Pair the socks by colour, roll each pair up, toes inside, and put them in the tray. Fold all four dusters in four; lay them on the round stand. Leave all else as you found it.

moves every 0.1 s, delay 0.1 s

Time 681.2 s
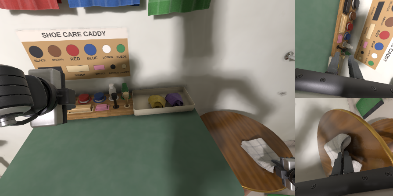C537 R644657337522562576504577436004e611578242 L445561331490564576492423564024e384542269 E490537

hold
hold
hold
hold
hold
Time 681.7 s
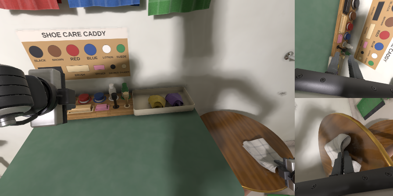C537 R646657336522561576505577437004e614574245 L445561331490564576492423564024e384542269 E490537

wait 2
R500500500499500500516
R500499500
R500498500500500500500
R500498500
hold
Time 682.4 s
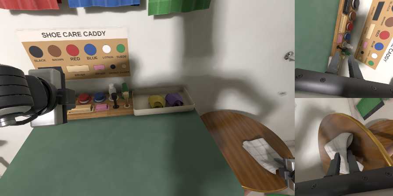C537 R646656336522562576505577436020e614574244 L445561331490564576492423564024e384542269 E490537

hold
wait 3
R500499501
hold
hold
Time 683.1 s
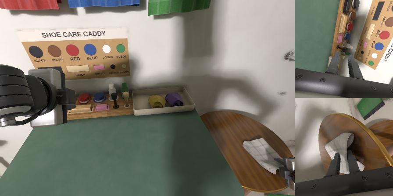C537 R646656336522561576505577436020e614574244 L445561331490564576492423564024e384542269 E490537

hold
R497498492
R495496484
R495495481
R495493483501500500500
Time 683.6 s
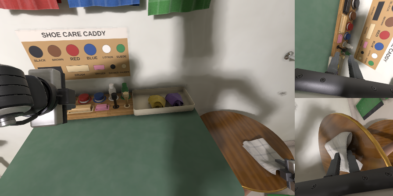C537 R645655333522562575504577436020e613576238 L445561331490564576492423564024e384542269 E490537

R496491484
R496488485
R497485488
R497483491
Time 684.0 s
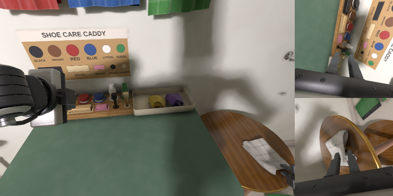C537 R643651326522561576504577437020e610578227 L445561331490564576492423564024e384542269 E490537

R498481494
R499481496
R499481497
R499482498e501495491
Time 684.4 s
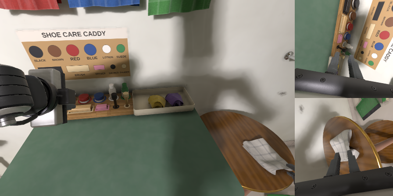C537 R642643322522561576504577437020e608577220 L445561331490564576492423564024e384542269 E490537

R500489500e502496496
R500496501e501498499
hold
hold
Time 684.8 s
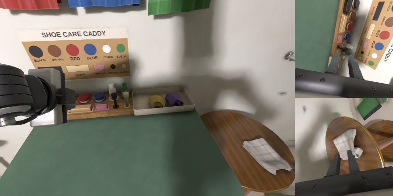C537 R642638322522561576504577437020e608576218 L445561331490564576492423564024e384542269 E490537

R500504500500500500516
R501507500
R502510501
R503513501
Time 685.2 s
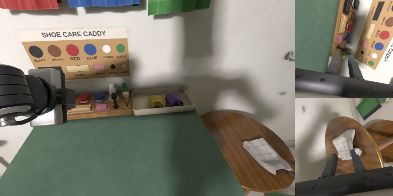C537 R642640322522561576504577437036e608576218 L445561331490564576492423564024e384542269 E490537

R503515501
R503516502
R503516503
R504516503
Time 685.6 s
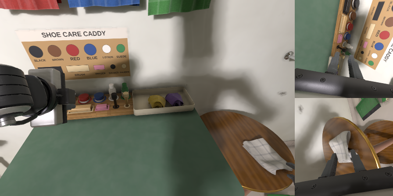C537 R644646323522561576504577437036e609576222 L445561331490564576492423564024e384542269 E490537

R504515505
R503513508
R502509511
R501506513
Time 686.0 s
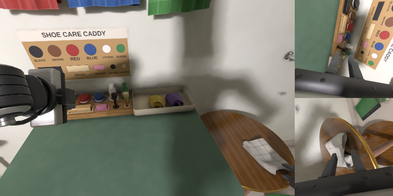C537 R645653326522561576504577437036e613575231 L445561331490564576492423564024e384542269 E490537

R499504515
R497502515
R492501510
R487501504e484519492
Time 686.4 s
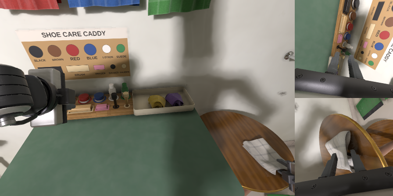C537 R644654332522561576504577437036e610579235 L445561331490564576492423564024e384542269 E490537

R484501500
R484500498
R484500497
R484500497
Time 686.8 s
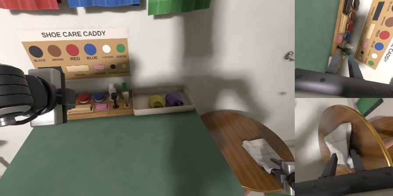C537 R638654332522561576504577437036e604585231 L445561331490564576492423564024e384542269 E490537

R484500498
R484500499
R484500498
R484500496
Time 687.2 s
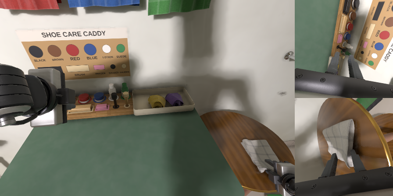C537 R631654331522561576504577436036e596591228 L445561331490564576492423564024e384542269 E490537

R485499495
R486498494
R486497492
R488495491e490502488
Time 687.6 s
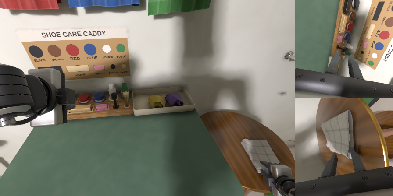C537 R624653329522561576504577437036e590595224 L445561331490564576492423564024e384542269 E490537

R492492491e495499488
R496489492e498497488
R499486493e500496489
R500485494e501495490
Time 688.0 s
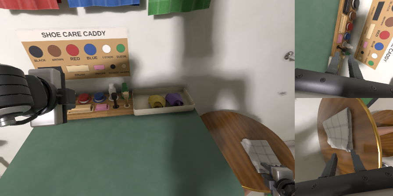C537 R621649325522561576504577437036e586595218 L445561331490564576492423564024e384542269 E490537

R500485495e502495491
R501485495
R501485496
R501486496
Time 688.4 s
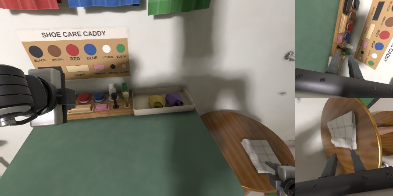C537 R621643323522561576504577437036e587593214 L445561331490564576492423564024e384542269 E490537

R501489497
R500492498
hold
R500499500
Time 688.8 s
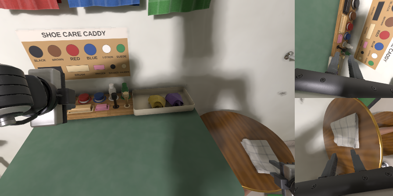C537 R621638321522561576504577437036e588591212 L445561331490564576492423564024e384542269 E490537

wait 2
E502491
E508467
E516436
E523412
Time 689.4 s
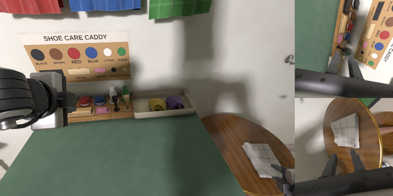C534 R622639320523561576504577437036e587592211 L446561332491564576493423564024e384543269 E491535

E524408
E519426
hold
hold
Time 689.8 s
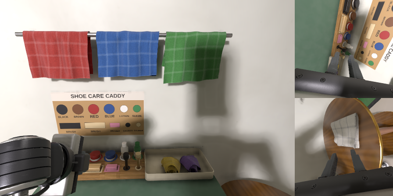C514 R630647306530561573498577437036e585600201 L456569334499564577499423564024e388551278 E496514

hold
hold
hold
hold
hold
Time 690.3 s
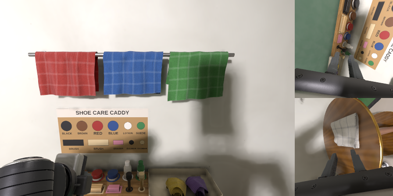C510 R632648303531561573496577437036e585601199 L458571335500564577500423564024e389552280 E497510

R498496504501500500497 L506502502499501496510
R495490508502499501500 L513504504498502493500
R491484513503498502500 L519506506497502489500
R489480516503498502500e505500505 L524507507496503486500
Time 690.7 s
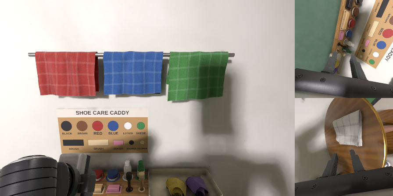C510 R630645306530560574496578438033e584602200 L462572336506566575496425566034e390553281 E497510

R487477518504498502500 L528505508495504484500
R487476517505497502500 L528504508495504484500
R487476516504497503500 L528502508496504483500
R487476515504497503500 L527501507496503483500
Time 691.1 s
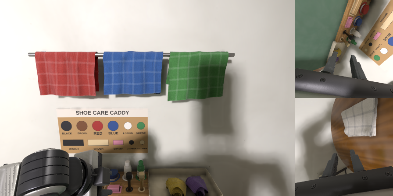C510 R625635313526556579496582443033e586602202 L474574339525567569483433572034e393557283 E497510

R486476514504497502500 L526500507495503483500
R486477513504497502500e503501506 L526499506495503482500
R486477512504497502500e504500505 L524498506496502482500
R485477511504497502500e504500505 L523497506496502483500
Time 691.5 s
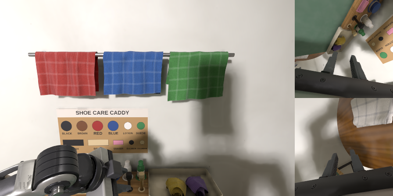C510 R619625319520552583495585448033e587603205 L485574342546563563470445578034e396563284 E497510

R485476511504497501500e503500506 L522494507495501483500
R485477509503497501500e503501506 L521492507495501483500
R486477508503497502500e503500505 L519491507495501483500
R486477507503497502500e504500505 L518491507495501482500
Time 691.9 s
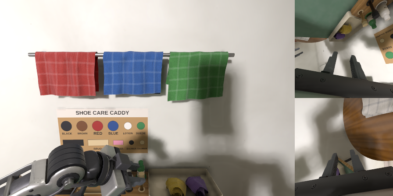C510 R612614324515548587496588452033e589603207 L496571345564552557458462582034e401569285 E497510

R486476505503497501500e504499505 L517490508496500482500
R486476504503497501500e504500504 L516489509496500483500
R486477505503497501500e503500505 L514488508495500483500
R484481507504497502500e502501506 L512487509495500483500
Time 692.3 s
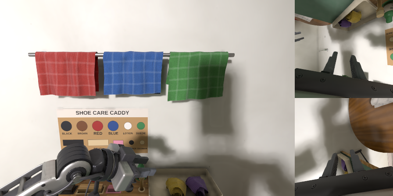C510 R606604326511544589496590456033e590603209 L502566349574540553451478584034e404573285 E497510

R478485514508494503500e499504509 L510487509496500483500
R473487523512492505500e497507512 L509487510496499484500
R471490529513492506500e495508519 L507488509496499486500
R470492533512493506500e494509524 L506488509497499487500
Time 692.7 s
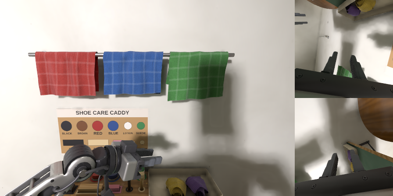C510 R596598334500532595495594468033e590605213 L507561353582524552447497585034e408577285 E497510

R468492534512493505500e495508526 L504489508497499487500
R470492531511493504500e496506525 L502490508497499487500
R482494518507495503500 L500493505
R494498506 L500498501500500498500
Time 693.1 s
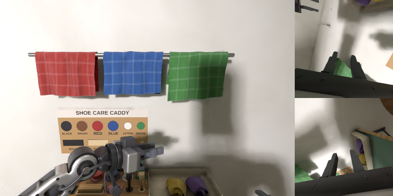C510 R584595347489516598490598483033e588608224 L508556356585511552447511584034e411580285 E497510

L500499500
hold
hold
hold
R486493512506498502500 L500494504498499493500
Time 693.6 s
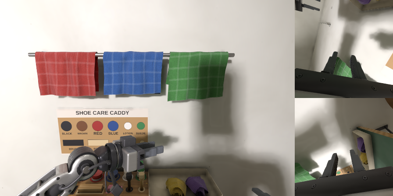C510 R583594348488515598490598484033e588608225 L508556356585511552447511584034e411580285 E497510

R472486524511496504500 L499488509497498486500
R466482528513496505500 L498487512497498484500
R466480526513496505500 L497486512497499485500
R467479525513495505500 L497486512497499485500
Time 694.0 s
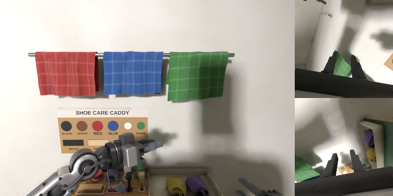C510 R572588358483499598485599499033e582611236 L507551360584497553449525582034e415584285 E497510

R467479524513496505500 L497486513497498484500
R467478522512497504500 L495486514497498484500
R466477520512498504500 L492486514498497483500
R466476519512499504500 L489486514498497483500
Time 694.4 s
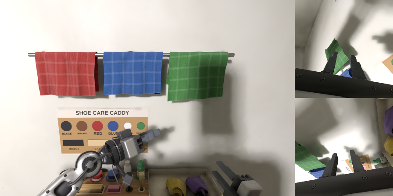C510 R559580367478481596479597514033e579612246 L506546365581482556454538580034e419586285 E497510

R466475518512499503500 L487487514498497483500
R466475517511499503500 L485487514498497483500
R468476515511500503500 L484488515498497483500
R468476514510502502500e473496524 L482489515499496482500
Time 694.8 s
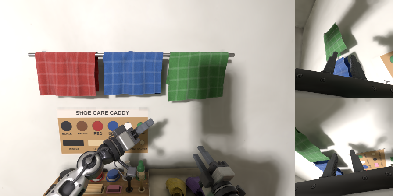C510 R544569375478463590474591531033e572610258 L501540371572465560462552576034e427591283 E497510

R468475512510503501500e468496523 L480490514500496482500
R469475510510503501500e471494521 L478491513500496482500
R472477509509503501500e477491521 L476492512500496483500
R473478508509504500500e478490520 L475494512500495483500
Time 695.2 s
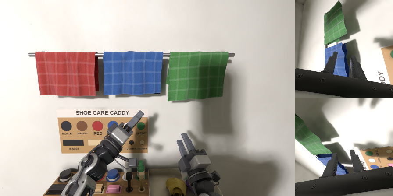C510 R531558381482449584473585546033e560608269 L492535378557448564474562574034e443596281 E497510

R474478507509506499500e476489518 L473495511501495483500
R476478506508507498500e478488517 L472496510501495482500
R478477505508507498500e483487517 L471497508501495482500
R482477503509508498500 L470498507502494483500e518495500
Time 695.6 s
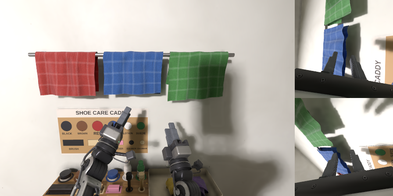C510 R518547385489437577480577560033e549602279 L479533383534434567487567573034e459595279 E497510

R485477502509510497500 L468500505503494484500e510495502
R486477500509511496500 L467502503504494484500e508495501
R489477500508511497500e489485514 L469503501504494485500e506496501
R493482500507509498500e494487512 L474503501503495488500e503497501
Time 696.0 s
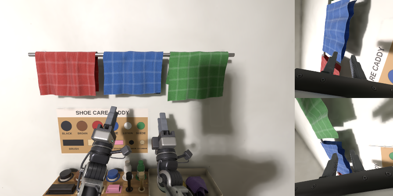C510 R512538385496428570491570571033e543597283 L467533385514426566496566575034e462593279 E497510

R496488499505506498500 L481503501501496492500e501499501
R498494499 L490501500501498496500e500499500
hold
hold
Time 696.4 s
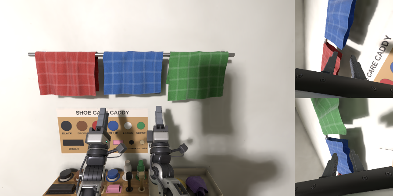C510 R510532385500423564500564577033e541593287 L458534385500424564500564576034e463593280 E497510

R500500500
L500499500
R500497501 L500497500
R500494503501501500500 L500493501e497499503
R500491504 L501489503501500500500e494497505
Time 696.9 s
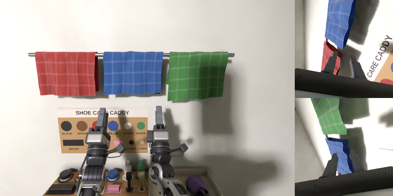C510 R510532385500423564500564577033e540592288 L458534385500423564500564577034e462592280 E497510

R499488506501500500500 L501487504e492495507
R499486507501500500500e505487512 L501486505501500500500e493493508
R499486508502500500500e505486513 L501485506502500500500e495491510
R500487509 L501486508
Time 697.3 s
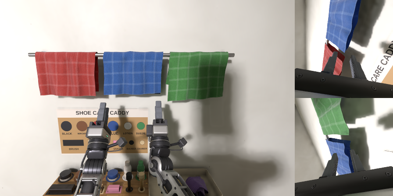C510 R510527387500422563501563578033e541589291 L458529387500422563500563578034e460591283 E497510

R499487510501500500500 L501487509501500500500
R500488511 L500488510
R500490512 L500489511
R500489510 L500489510
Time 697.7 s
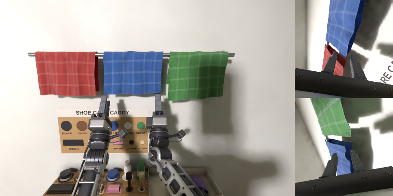C510 R510521392501421561501561579033e541582295 L459522391500421562500562579034e459585287 E497510

R499487507 L500488507
R500485504 L499487504
R500486502 L499487501
R500488500 L500490500
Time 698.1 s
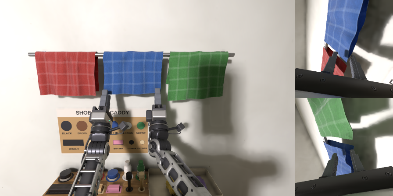C510 R510516395501421562501562579033e540576298 L459517394500421562501562579034e459580291 E497510

R500492499 L501493500
L501496500
R501499500
hold
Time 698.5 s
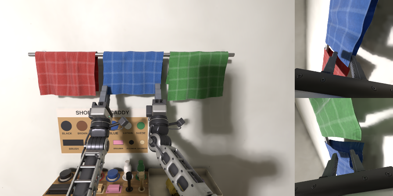C510 R510512395501421562501562579033e540575299 L459514394500421562500562579034e459579291 E497510

hold
hold
hold
hold
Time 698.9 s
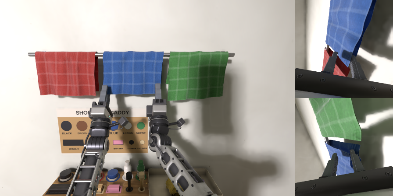C510 R510512395501421562501562579033e540575299 L459514394500421562500562579034e459579291 E497510

hold
hold
hold
hold
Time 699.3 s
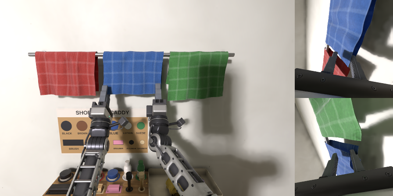C510 R510512395501421562501562579033e540575299 L459514394500421562500562579034e459579291 E497510

hold
hold
hold
hold
